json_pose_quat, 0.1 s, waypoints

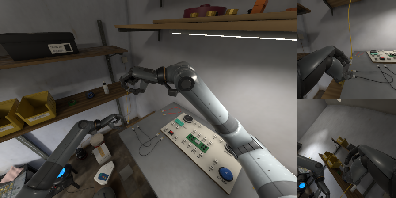R 490 88 1264, 12 65 -75, 13 74 66, 1, tips 17 33 108, 25 55 109, 6 45 65, -13 42 59. L 567 171 951, 8 -72 -69, -83 34 -44, 28, tips 17 -25 124, 26 -69 124, 6 -69 124, -13 -40 67. Base. Head 0 36. Camera 138 1 1470, 81 0 -59, 0 -100 0
{"right": {"position": [0.490, 0.088, 1.264], "rotation": [0.030, 0.083, 0.931, 0.354], "gripper": 0.001, "thumb": [0.017, 0.033, 0.108], "index": [0.025, 0.055, 0.109], "middle": [0.006, 0.045, 0.065], "ring": [-0.013, 0.042, 0.059]}, "left": {"position": [0.567, 0.171, 0.951], "rotation": [0.153, 0.449, -0.803, 0.360], "gripper": 0.028, "thumb": [0.017, -0.025, 0.124], "index": [0.026, -0.069, 0.124], "middle": [0.006, -0.069, 0.124], "ring": [-0.013, -0.040, 0.067]}, "base": [0.000, 0.000, 0.000], "head": [0.002, 0.629]}

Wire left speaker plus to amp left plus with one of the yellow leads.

{"right": {"position": [0.488, 0.089, 1.266], "rotation": [0.030, 0.078, 0.931, 0.355], "gripper": 0.000, "thumb": [0.018, 0.036, 0.106], "index": [0.025, 0.052, 0.107], "ring": [-0.013, 0.041, 0.059]}, "left": {"position": [0.566, 0.170, 0.949], "rotation": [0.156, 0.447, -0.803, 0.361], "index": [0.026, -0.070, 0.125], "middle": [0.006, -0.068, 0.124], "ring": [-0.013, -0.041, 0.066]}, "head": [0.008, 0.635]}
